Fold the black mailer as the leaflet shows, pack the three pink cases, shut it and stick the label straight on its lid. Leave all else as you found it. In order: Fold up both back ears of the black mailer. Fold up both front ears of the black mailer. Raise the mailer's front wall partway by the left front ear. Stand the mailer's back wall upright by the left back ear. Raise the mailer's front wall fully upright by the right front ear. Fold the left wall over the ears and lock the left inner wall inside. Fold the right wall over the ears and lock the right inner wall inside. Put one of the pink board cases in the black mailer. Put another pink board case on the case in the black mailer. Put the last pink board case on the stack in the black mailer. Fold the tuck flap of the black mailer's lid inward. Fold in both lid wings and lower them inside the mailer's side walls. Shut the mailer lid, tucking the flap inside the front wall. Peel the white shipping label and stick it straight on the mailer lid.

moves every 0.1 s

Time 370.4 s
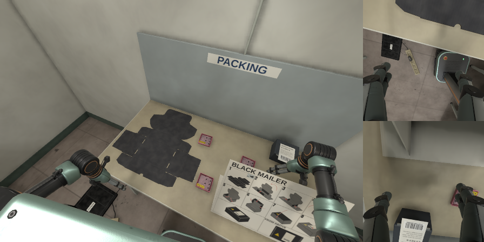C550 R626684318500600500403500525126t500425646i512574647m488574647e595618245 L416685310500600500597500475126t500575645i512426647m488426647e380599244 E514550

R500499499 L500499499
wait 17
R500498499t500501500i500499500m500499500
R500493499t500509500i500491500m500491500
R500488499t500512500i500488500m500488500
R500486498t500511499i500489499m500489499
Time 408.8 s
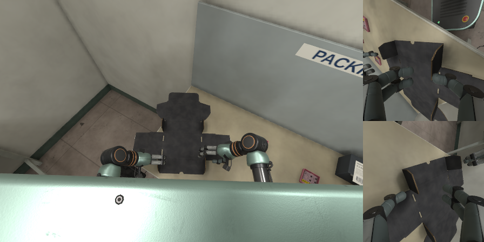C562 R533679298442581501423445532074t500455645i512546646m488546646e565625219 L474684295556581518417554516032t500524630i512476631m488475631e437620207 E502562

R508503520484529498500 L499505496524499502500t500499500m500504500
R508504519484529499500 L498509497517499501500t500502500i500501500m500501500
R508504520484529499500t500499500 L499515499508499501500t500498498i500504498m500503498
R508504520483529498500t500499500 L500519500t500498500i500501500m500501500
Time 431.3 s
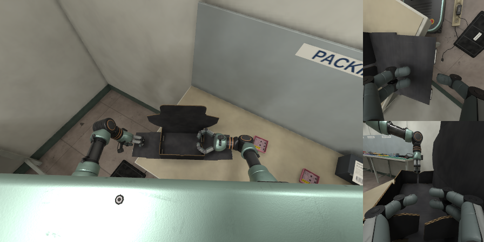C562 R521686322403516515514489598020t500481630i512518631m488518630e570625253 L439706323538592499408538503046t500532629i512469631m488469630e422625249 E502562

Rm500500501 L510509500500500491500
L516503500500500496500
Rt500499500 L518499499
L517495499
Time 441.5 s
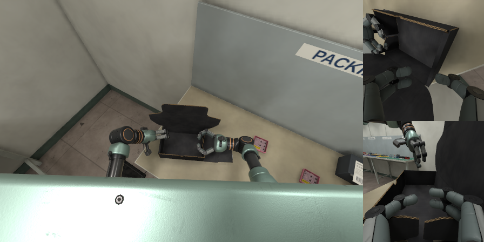C562 R521685320402515515514489598020t500481629i512518631m488518631e570626250 L477679323553580528419558491041t500530630i512471630m488471631e443626227 E502562

L509492493469479488500
L511495492469479488500
L513498491469480488500
L515500491469480488500
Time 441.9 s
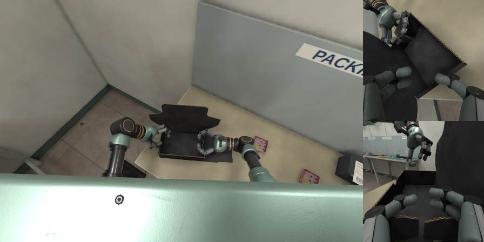C562 R521685320402515515514489598020t500481629i512518631m488518631e570626250 L482677319562578509440554440041t500530630i512471630m488471631e443627235 E502562

L516502490470480489500
Rt500500501 L516502490470479489500
L516502490469479488500
L515503490470480488500
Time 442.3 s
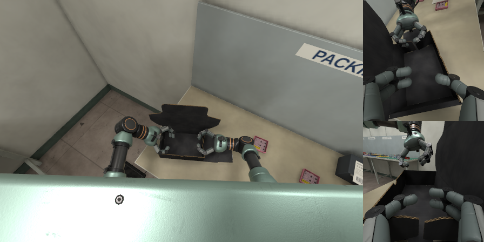C562 R521685320402515515514489598020t500481630i512518631m488518631e570626250 L489678315574567496472525407041t500530630i512471630m488471631e443627239 E502562

L514507491476484491500
L513513493482488493500
L511518496491493496500
Rt500501499 L508521498497498499500
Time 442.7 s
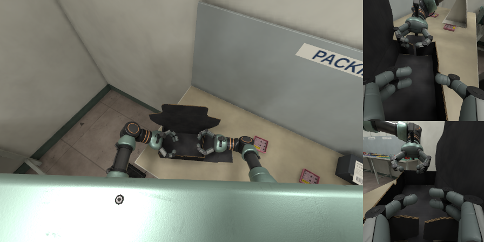C562 R521685320402515515514489598020t500481630i512518631m488518631e570626250 L495683312582557493491500400041t500530630i512471630m488471631e444627240 E502562

L504518499
L500512500
L498507499t500501501
hold
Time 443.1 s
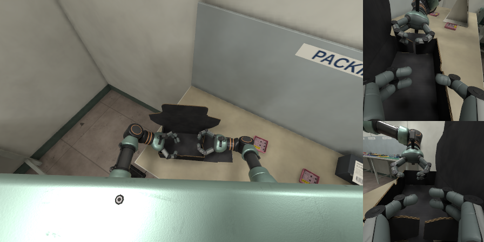C562 R521686320402515515514489598020t500481629i512518631m488518631e570626251 L497687313582557492491499400041t500530629i512471630m488471631e445627243 E502562

hold
hold
Rt500499500
R500494499t500490501i500508500m500509500 Lt500500502
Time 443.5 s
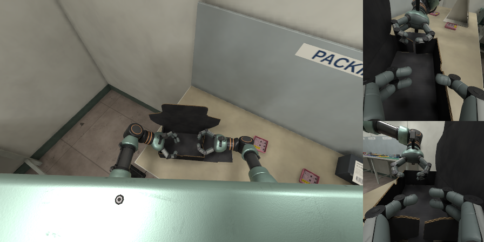C562 R521685320402515515514489598020t500481629i512518631m488518631e570626251 L497687312582557492491498400042t500530628i512471630m488471631e445627243 E502562

R500485499t500483501i500513500m500516500
R505479498502498498500t500486501m500513500
R513479495506494494500t500494500m500506499 Lt500500502
R523483493510489489500m500501500 L499507498
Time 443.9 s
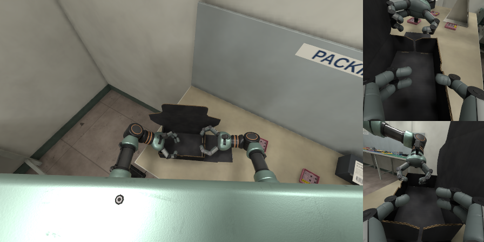C562 R525677318403521510507483598047t500466630i512530631m488532631e572626245 L497687313582557492491498400041t500530629i512471630m488471631e445627243 E502562

R532488492514484484500t500501500
R535492492516481482500t500501499
R533496494517480481500 Lt500500503
R529501498519479479500
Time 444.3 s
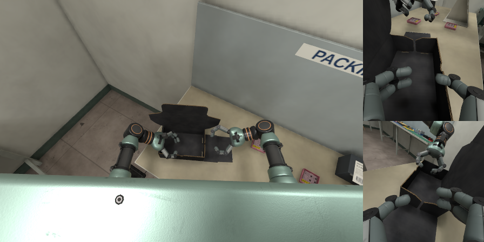C562 R540675315412547492472462588047t500468629i512531631m488532631e581624244 L496687313582557491491498400042t500530629i512471630m488471631e445627243 E502562

R523506500519479479500
R521508502519478478500
R520509502519478478500
R520509502519479479500 L499507498
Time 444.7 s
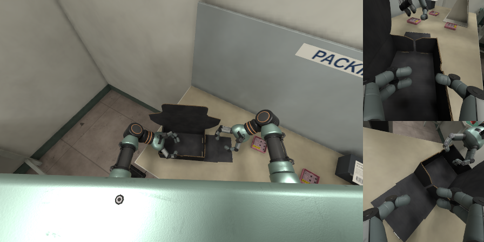C562 R550680315437576485433456560046t500468629i512531631m488532631e581624246 L496687313582557491491497400042t500530630i512471630m488471631e445627243 E502562

R520510501519479478500
R520510501518479478500
R520511500519478478500
R519514501517481480500
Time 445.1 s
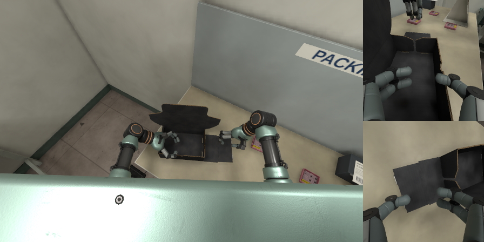C562 R560685316468595494407470523046t500468629i512531631m488531631e576626241 L496687313582557491491498400042t500530630i512471630m488471631e445627243 E502562

R518518502513485484500
R516524504509490490500
R514530505
R510526505501499498500 Lt500500501
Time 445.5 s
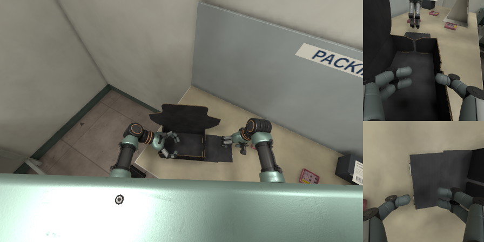C562 R567697318480598501402480509046t500468629i512531631m488531631e574626238 L497687313582557491491498400041t500530630i512471630m488471631e445627243 E502562

R505512503
hold
Lt500499501
hold
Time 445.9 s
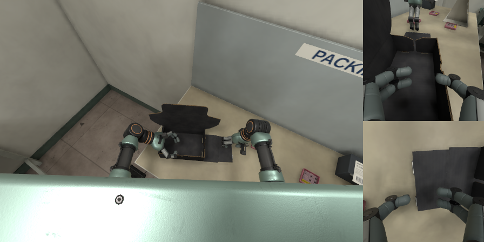C562 R567698318481598502402481508046t500468629i512531631m488531631e574626239 L497687313582557491491498400042t500530629i512471630m488471631e445627243 E502562

hold
hold
R499500501
hold
Lt500499502
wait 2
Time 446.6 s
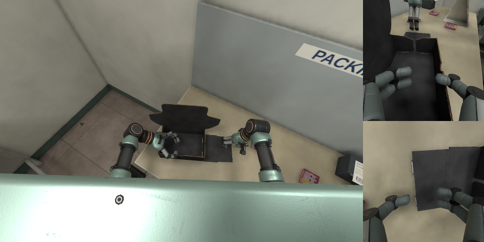C562 R567698318481598502402481509046t500468629i512531631m488531631e574626240 L497687313582557491491498400041t500530629i512471630m488471631e445627243 E502562

R499507500
R498514500
R497515500
R495513501
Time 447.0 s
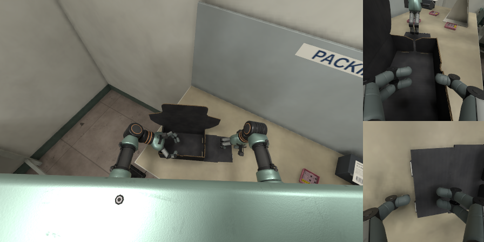C562 R566704318481598501402481509046t500468629i512531631m488531631e572626241 L496687313582557491491498400041t500530629i512471630m488471631e445627243 E502562

R493507501
R492502501
R491501500
R491500501500500501500t500500501
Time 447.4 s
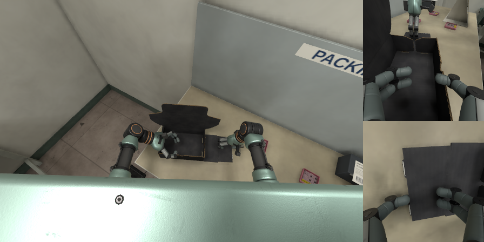C562 R563705319482598502402482508048t500466629i512531631m488531631e570627242 L496687313582557491491498400041t500530629i512471630m488471631e445627243 E502562

R494496500500500504500t500501501 Lt500500502
R496492500501500507500t500503501
R499490500501500512500t500505500
R499488500501500517500t500507499
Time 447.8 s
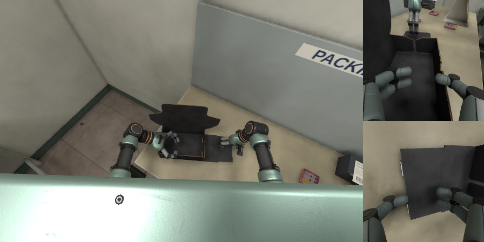C562 R563701319469595503405469508051t500463631i512531631m488531631e573626240 L496687313581557491491498400041t500530630i512471630m488471631e445627243 E502562

R499486500501500520500t500508498 L499507498
R499485500502500522500
R497485500502500522500t500509497
R496486500502501522500t500509498
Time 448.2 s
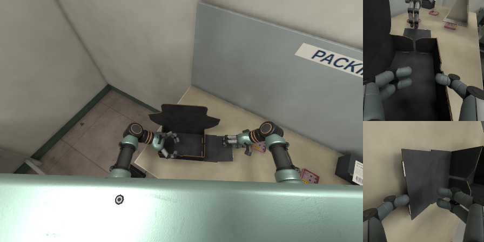C562 R563695319442582505419442507048t500466629i512531631m488532631e585623241 L496687313581558491491498400041t500530630i512471630m488471631e444627243 E502562

R495487500502502523500t500509498
R495489501502503522500
R495491501502505521500
R495492501503507520500
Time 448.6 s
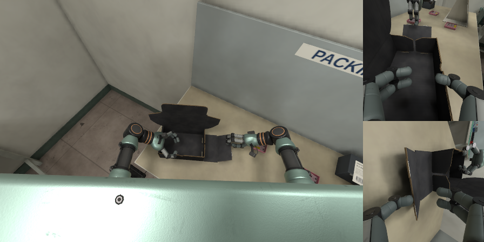C562 R562691319421560511440420509041t500474627i512531631m488531631e591621243 L496687313581557491491498400041t500530630i512471630m488471631e445627243 E502562

R496491501503507518500t500500503
R495489501503507517500t500498503
R494488501503506516500t500496504
R494488501504506515500t500495503
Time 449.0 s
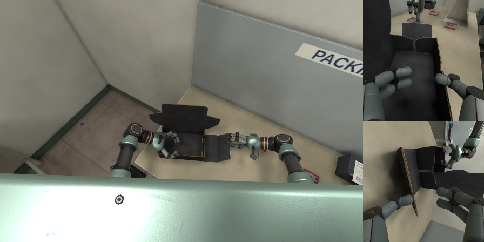C562 R561686319411539522462408509041t500473629i512531631m488531631e592620243 L496687313581557491491498400041t500530630i512471630m488471631e445627243 E502562

R493487502504506513500t500495503
R491487501503505512500t500495502
R489487501503504511500t500495502
R488488500503504510500
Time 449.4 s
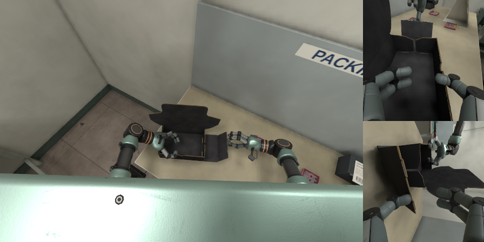C562 R558680320407523530478403507046t500469630i512531631m488531631e592621241 L496687313581557491491498400041t500530630i512471630m488471631e445627243 E502562

R487488499503504510500t500496501
R485488498503504509500
R483488497503503508500
R481489496503503507500 Lt500500502
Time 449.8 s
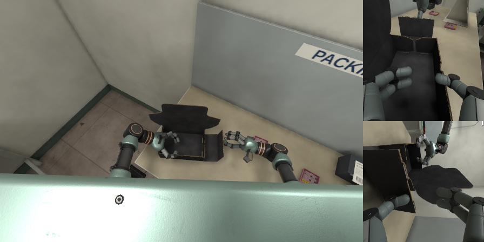C562 R552675319407510536491400503048t500466630i512531631m488531631e589622237 L496687313581557491491498400041t500530630i512471630m488471631e445627243 E502562

R480490497503503507500t500500501
R480491496503503507500
R480492497502502506500
R479494497501502505500
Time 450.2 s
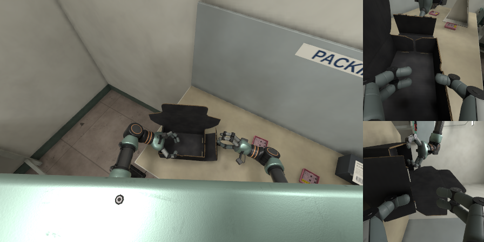C562 R544671318408500539500400500047t500467631i512531631m488531631e584624233 L496687313581557491491498400041t500530630i512471630m488471631e445627243 E502562

R480495499501501504500t500500501
R483497500501501502500
R489498501 Lt500501502
R496500500500500501500
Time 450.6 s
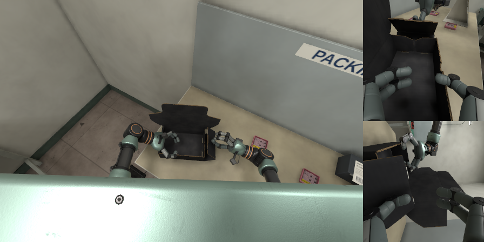C562 R538669318409497541503400499046t500468631i512531631m488531631e580625231 L496687313582557491491498400041t500530630i512471630m488471631e445627243 E502562

hold
Rt500499500
R498499501 Lt500501501
R493495501
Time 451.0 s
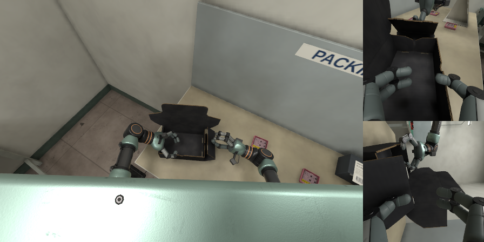C562 R538669318409497540503400499046t500468631i512531631m488531631e580625231 L496687313581557491491498400042t500530629i512471630m488471631e445627243 E502562

R488490501
R485490501
R483493501
R482495502 Lt500500502
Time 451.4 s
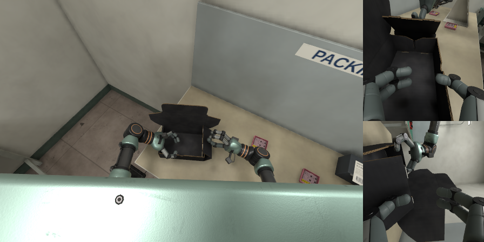C562 R531666318409497541503400499047t500467631i512531631m488531631e577625228 L496687313582557491491498400042t500530629i512471630m488471631e445627243 E502562

R482497502
R483499502
R483500502
R484501502
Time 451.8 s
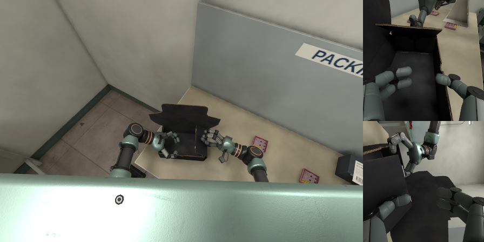C562 R524665319409496541503400499047t500467631i512531631m488531631e572626228 L496687313582557492491498400042t500530629i512471630m488471631e445627243 E502562

R488501501
R502499500
R517497499
R524497498
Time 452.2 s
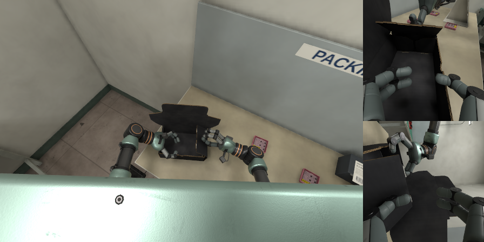C562 R527665319409496540503400499047t500467631i512531631m488531631e573626228 L497687313582557492491498400042t500530629i512471630m488471631e445627243 E502562

R526499498 Lt500500503
R525501498
R524503498
R524505498
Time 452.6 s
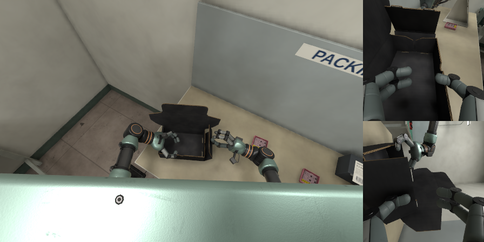C562 R538666318409496540503400499047t500467631i512531631m488531631e580624228 L496687313582557491491498400041t500530630i512471630m488471631e445627243 E502562

R524506498 Lt500500502
R523506498
R523507499t500500499
R522509499t500501499
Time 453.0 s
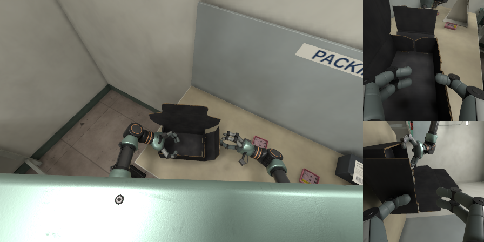C562 R549669317409496540504400499047t500467630i512531631m488531631e586623232 L496687313582557491491498400041t500530630i512471630m488471631e445627243 E502562

R519510499t500501499 Lt500501501
R511508499
R503502500
hold
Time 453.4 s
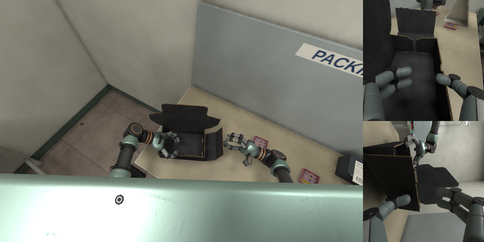C562 R553671316409496540504400499046t500468630i512531631m488531631e588622235 L496687313581557491491498400042t500530629i512471630m488471631e445627243 E502562

hold
R500510500
R500521500 Lt500500502
R499524501
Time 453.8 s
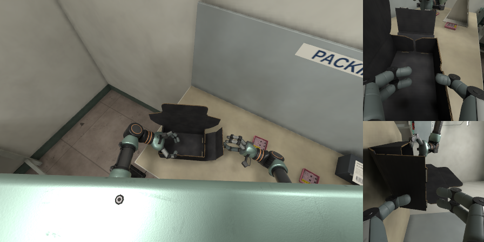C562 R553677316409496541504400499046t500468630i512531631m488531631e587623239 L496687313582557491491498400042t500530629i512471630m488471631e445627243 E502562

R499523501
R496518501
R491512500500501500500
R486504501501501501500
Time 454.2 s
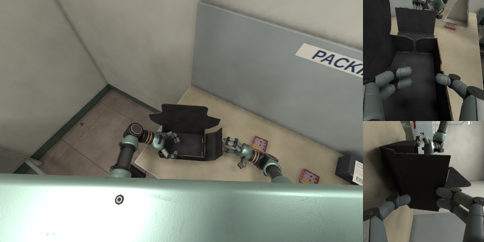C562 R551684316409495541505400498046t500468630i512531631m488531631e583623249 L496687312582557491491498400042t500530630i512471630m488471631e445627243 E502562

R483498501
R481494501501501501500
R480493501501501502500
R480492502
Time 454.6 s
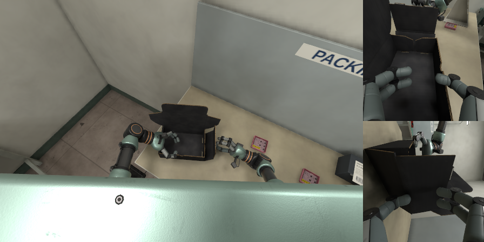C562 R542681317410492542507400496046t500468630i512531631m488531631e579625246 L496687313582557491491498400041t500530630i512471630m488471631e445627243 E502562

R480491502 Lt500500502
R480494502499499498500
R479497502498498495500t500499500
R481501502495495489500
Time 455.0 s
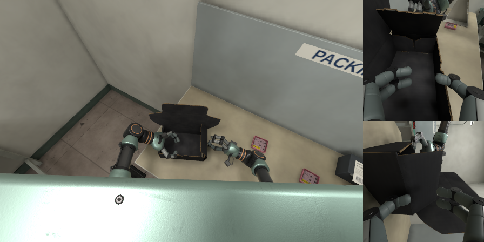C562 R534680318408499540501400499046t500469629i512531631m488531631e576626239 L496687313582557491491498400041t500530630i512471630m488471631e445627243 E502562

R485504501493493484500
R489505501493492481500
R491504500493491479500
R492503500494491478500
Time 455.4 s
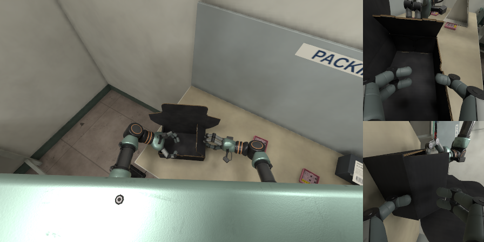C562 R530682318408530527471405508045t500469628i512531631m488531631e575626234 L496687313581557491491498400041t500530630i512471630m488471631e445627243 E502562

R492503500495492478500t500498502
R492503501495492478500
R492504501495492479500t500498502
R493507501495493479500t500498502
